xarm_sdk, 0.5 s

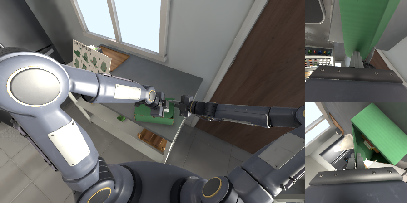R 495 -30 133, 37 86 -35, -61 -6 -79, 6. L 415 -8 167, 31 -42 -85, 94 2 33, 0. Base. Head 8 52. Camera 47 10 705, 61 9 -79, 14 -99 0
right.set_servo_cartesian([494.9, -29.9, 133.2, -113.8, 29.9, -35.6])
right.set_gripper_position(48)
left.set_servo_cartesian([415.4, -8.1, 167.4, 158.7, 23.7, 82.4])
left.set_gripper_position(0)
base.move(0.0, 0.0, 0.0)
head.move(8.1, 51.9)

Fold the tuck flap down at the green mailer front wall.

right.set_servo_cartesian([485.4, -28.6, 118.1, -106.4, 21.7, -32.2])
right.set_gripper_position(8)
left.set_servo_cartesian([432.5, -6.4, 113.5, 147.7, 21.4, 78.1])
base.move(-0.1, 0.0, 0.0)
head.move(8.0, 51.8)
